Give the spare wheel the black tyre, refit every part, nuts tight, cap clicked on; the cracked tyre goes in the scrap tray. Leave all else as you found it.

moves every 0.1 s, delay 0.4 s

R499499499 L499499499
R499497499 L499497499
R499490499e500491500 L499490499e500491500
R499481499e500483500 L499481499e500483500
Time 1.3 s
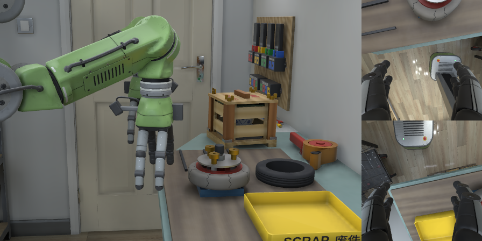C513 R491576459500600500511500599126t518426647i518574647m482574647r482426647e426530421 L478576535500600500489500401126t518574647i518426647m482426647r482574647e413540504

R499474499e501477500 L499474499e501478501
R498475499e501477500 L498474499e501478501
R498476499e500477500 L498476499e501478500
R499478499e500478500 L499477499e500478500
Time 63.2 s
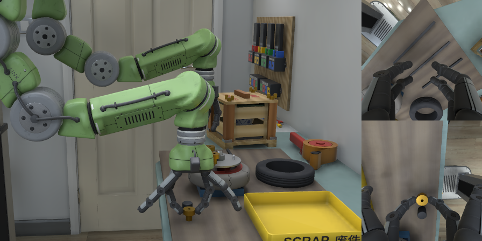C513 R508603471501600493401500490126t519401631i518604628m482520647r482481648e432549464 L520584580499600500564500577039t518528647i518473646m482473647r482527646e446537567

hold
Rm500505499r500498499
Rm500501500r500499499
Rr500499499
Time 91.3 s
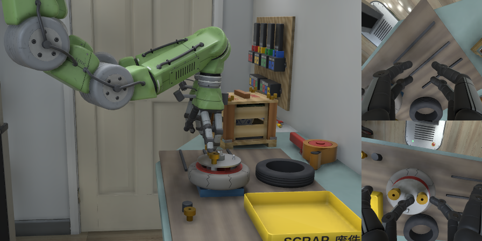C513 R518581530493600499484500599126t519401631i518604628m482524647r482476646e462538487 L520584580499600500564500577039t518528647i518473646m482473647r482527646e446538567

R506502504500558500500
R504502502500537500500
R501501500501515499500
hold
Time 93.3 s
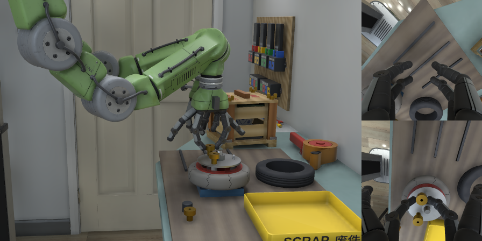C513 R521582535499600507596500527126t519401631i518604628m482518648r482480649e463544488 L520584580499600500564500577039t518528647i518473646m482473647r482527646e446537567

R497500490500437500500
R499500490500437500500
R501500490500438500500
R502500491500438500500e498486499 Le501501500
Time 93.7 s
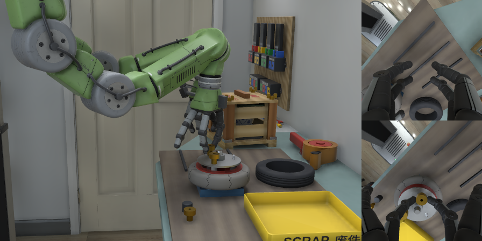C513 R519582533494600503549500587126t519401631i518604628m482518648r482481649e462542487 L520584580499600500564500577039t518528647i518473646m482473647r482527646e446537567

R504500491500437500500
R506500493500437500500
R507500494500438500500
R508500496500438499500
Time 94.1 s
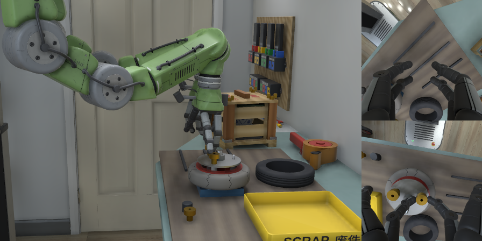C513 R518582529494600498463500593126t519401631i518604628m482518648r482481649e461537487 L520584580499600500564500577039t518528647i518473646m482473647r482527646e446537567

R508500498500437499500
R508500501500438499500
R508500503500438500500
R506500504500438500500
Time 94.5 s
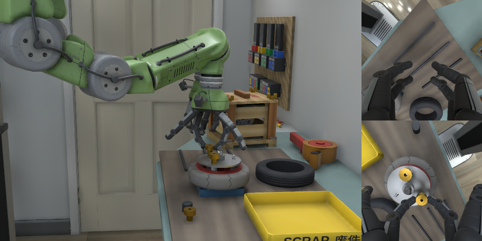C513 R521582527498600493404500529126t519401631i518604628m482518648r482480649e460533486 L520584580500600500564500577039t518528647i518473646m482473647r482527646e446537567

R505500505500438500500
R503500507500438499500
R502500508501437499500
R499500508501437500500
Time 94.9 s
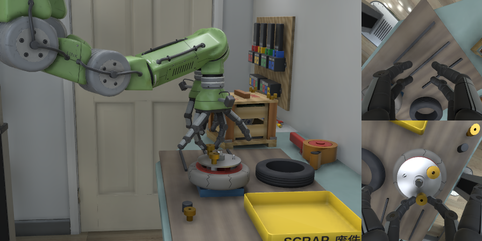C513 R524582527504600494418500443126t519401631i518604628m482518648r482480649e460530486 L520584580499600500564500577039t518528647i518473646m482473647r482527646e446537567

R497500508500438500500
R495500507500438500500
R494500506501442500500
R495500503501462500500
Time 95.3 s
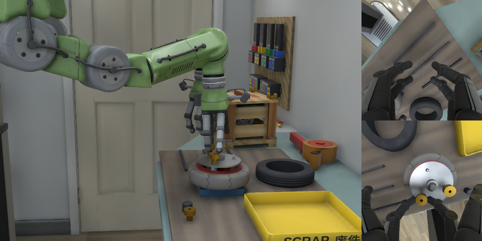C513 R526582530507600499493500400126t519401631i518604628m482517648r482480649e460528486 L520584580499600500564500577039t518528647i518473646m482473647r482527646e446537567

hold
R498500500500498500500
hold
Rm500506500r500495500
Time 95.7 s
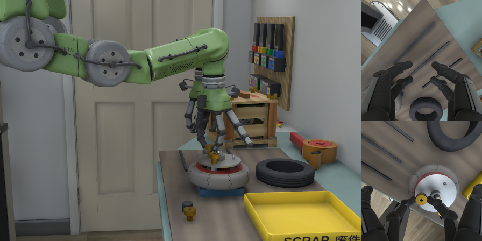C513 R525582534505600505572500431126t519401631i518604628m482517648r482480649e460525486 L520584580499600500564500577039t518528647i518473646m482473647r482527646e446537567

Rm500509500r500492500
Rr500490500
Rm500506500r500496500
Rm500501499r500501499
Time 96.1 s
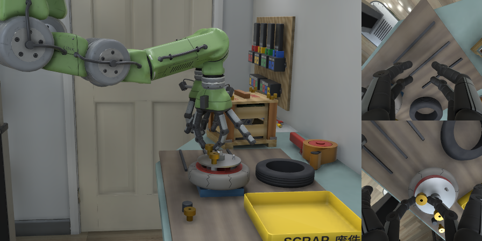C513 R525582534504600505581500441126t519401631i518604628m482517648r482480649e460525486 L520584580499600500564500577039t518528647i518473646m482473647r482527646e446537567

R500499499m500499499r500504499
Rm500498499
hold
R499499499m500499500r500501499
Rm500501500
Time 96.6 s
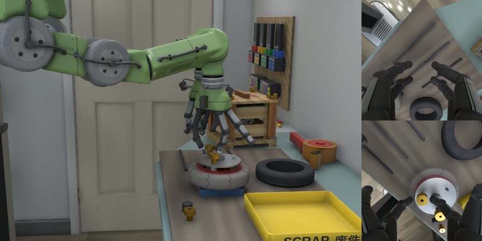C513 R525582534504600505580500441126t519401631i518604628m482525647r482473649e460525486 L520584580499600500564500577039t518528647i518473646m482473647r482527646e446537567

Rm500501500
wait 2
R501498496500524500500e500498500 Le501501500
R503497494500549500500
R504497491500562500500
R503498491500563500500
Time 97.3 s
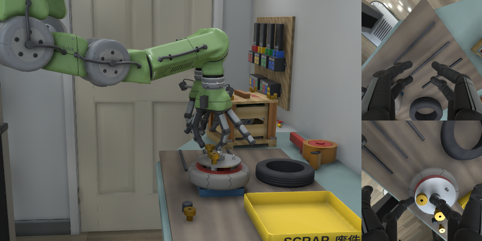C513 R525582534504600505580500441126t519401631i518604628m482524647r482476647e460525486 L520584580499600500564500577039t518528647i518473646m482473647r482527646e446537567

R500500490500563500500
R498500491499562500500
R496500491499562500500
R494499492499562500500
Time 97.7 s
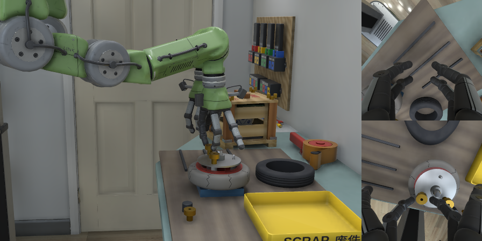C513 R526581532506600502526500403126t519401631i518604628m482524646r482476647e460525486 L520584580499600500564500577039t518528647i518473646m482473647r482527646e446537567

R492499493500563500500
R492499495500562500500
R491500497500562500500
R490500498499563500500
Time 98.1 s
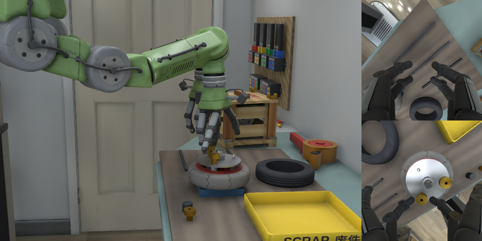C513 R526582528505600496441500419126t519401631i518604628m482524646r482476647e460528486 L520584580499600500564500577039t518528647i518473646m482473647r482527646e446537567

R491499501499563500500
R491499503500562500500
R492500504500562500500
R493499505500562501500
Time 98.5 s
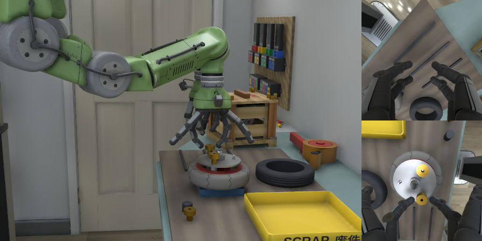C513 R522582526501600493400500496126t519401631i518604628m482524646r482476647e460531486 L520584580499600500564500577039t518528647i518473646m482473647r482527646e446537567

R495499506500562501500
R496499507500562500500
R498500508500562500500
R500500508500563500500
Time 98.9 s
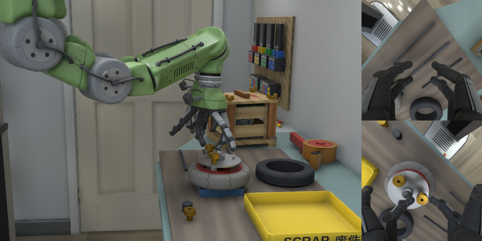C513 R519581528495600495434501575126t519401631i518604628m482524646r482476647e460535486 L520584580499600500564500577039t518528647i518473646m482473647r482527646e446537567

R502499507500562500500
R503499507500562500500
R505501505500562500500
R506502504500558500500
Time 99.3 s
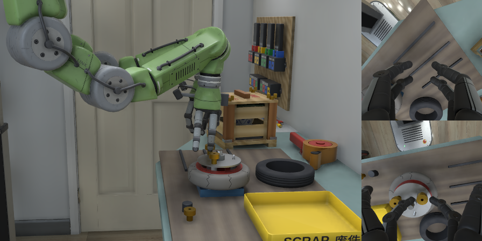C513 R518582531493600501518500598126t519401631i518604628m482524646r482476647e462539487 L520584580499600500564500577039t518528647i518473646m482473647r482527646e446537567

R504502502501538500500
R501500500
R499499498500503499500
hold
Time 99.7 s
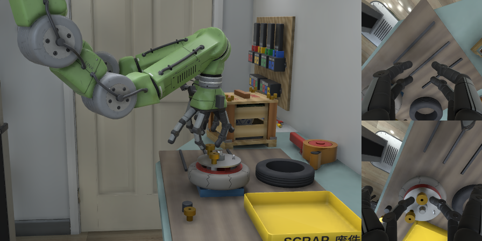C513 R520582534496600505587501548126t519401631i518604628m482524647r482476647e463543488 L520584580499600500564500577039t518528647i518473646m482473647r482527646e446537567

hold
Rm500492501r500509500
hold
Rm500492500
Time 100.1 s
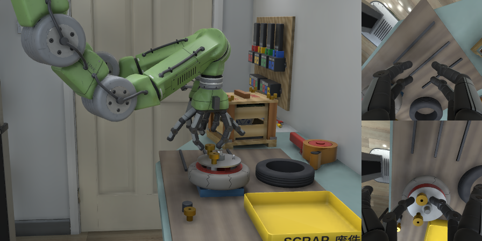C513 R521582535498600506596500526126t519401631i518604628m482524646r482476647e463544488 L520584580499600500564500577039t518528647i518473646m482473647r482527646e446537567

Rm500491498r500508498
Rm500490498r500510498
hold
hold
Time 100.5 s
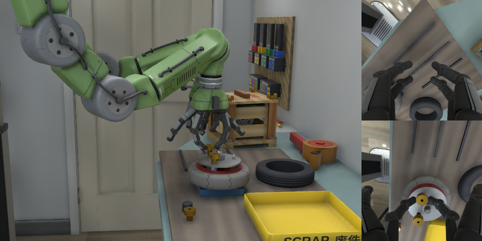C513 R521582535498600506596500527126t519401631i518604628m482520648r482480648e463544488 L520584580499600500564500577039t518528647i518473646m482473647r482527646e446537567

Rr500510497
hold
R499500500
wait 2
R496500498500475500500
R493500496500450500500
R492500494501438500500
R493500493501437500500
R495500491500437500500
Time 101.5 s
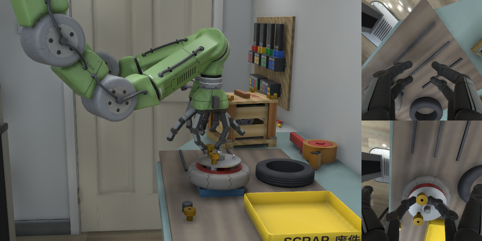C513 R521582535498600506596500529126t519401631i518604628m482519648r482481648e463544488 L520584580499600500564500577039t518528647i518473646m482473647r482527646e446537567

R496500491500438500500
R498500490499438500500
R500500490499437500500
R502500491500437500500
